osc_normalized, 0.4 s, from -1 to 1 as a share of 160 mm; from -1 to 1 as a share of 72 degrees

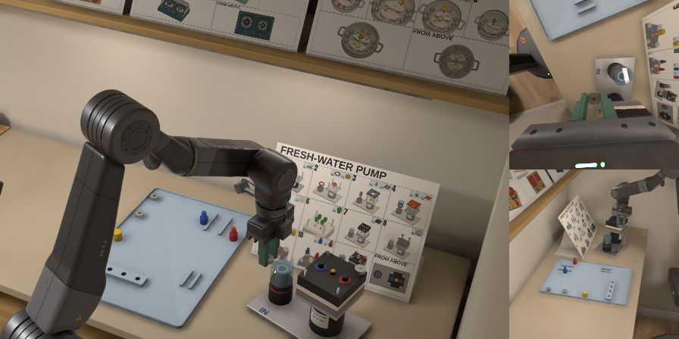R 447 -332 202, 0 1 -100, 91 -40 0, 24. Base. Camera -711 -540 1219, 81 17 -56, 23 -97 4

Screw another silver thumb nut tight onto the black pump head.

[-0.011, -0.461, 0.086, 0.003, 0.002, 0.246, 1.00, 0.000, 0.000, 0.000]
